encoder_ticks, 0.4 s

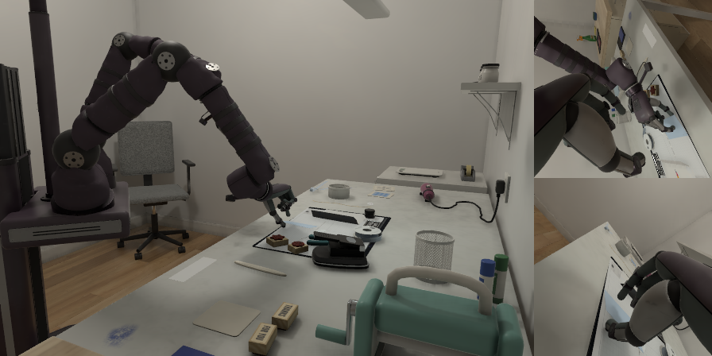R joints 4 39 -25 102 101 49 -161, 644 -245 31, 49 12 -86, 59 68 43, 18, tips 15 18 140, 15 66 140, 7 35 80, -9 32 70, -22 31 62. L joints -26 21 3 104 42 34 -140, 551 -101 253, 62 -35 -71, 49 87 0, 41, tips 15 -2 139, 15 -81 141, 7 -35 79, -9 -32 70, -22 -32 62. Torso joints 447. Camera 192 -1363 398, 32 93 -19, 94 -33 1
2091,2487,1760,3212,3203,2600,216,18,15,18,140,15,66,140,7,35,80,-9,32,70,-22,31,62,1748,2287,2084,3230,2530,2434,455,41,15,-2,139,15,-81,141,7,-35,79,-9,-32,70,-22,-32,62,447

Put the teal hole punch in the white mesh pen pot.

1888,2498,1670,3155,2917,2383,566,18,15,17,139,15,67,140,7,35,80,-9,32,70,-22,31,62,1747,2287,2084,3230,2530,2434,455,41,15,-2,139,15,-81,141,7,-35,79,-9,-32,69,-22,-32,62,447
